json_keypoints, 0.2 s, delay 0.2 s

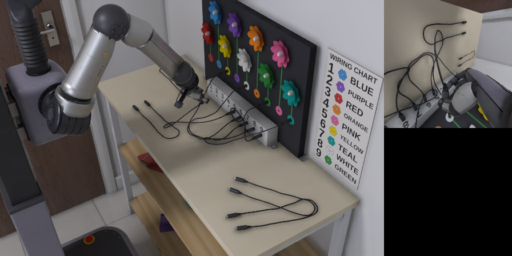R 519 -119 138, 63 -29 -72, 0 93 -37, 2, tips 15 28 90, 15 47 92, 6 38 53, -8 36 47. Base. Camera -104 -1208 1013, 36 70 -62, 87 -50 -6
{"arm": {"points": [443.0, -84.1, 225.0, 518.5, -129.4, 142.6, 518.6, -108.6, 134.3], "thumb": [14.5, 27.6, 90.2], "index": [15.4, 47.4, 92.1], "middle": [5.6, 37.7, 52.7], "ring": [-8.3, 36.1, 47.0]}, "base": [0.0, 0.0, 0.000]}

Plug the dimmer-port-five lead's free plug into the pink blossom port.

{"arm": {"points": [443.1, -82.6, 225.5, 518.5, -126.9, 142.7, 518.6, -108.4, 135.3], "thumb": [15.6, 32.8, 88.1], "index": [16.3, 42.5, 89.7], "middle": [5.7, 37.4, 52.9], "ring": [-8.3, 35.3, 47.2]}, "base": [0.5, -39.9, 0.001]}
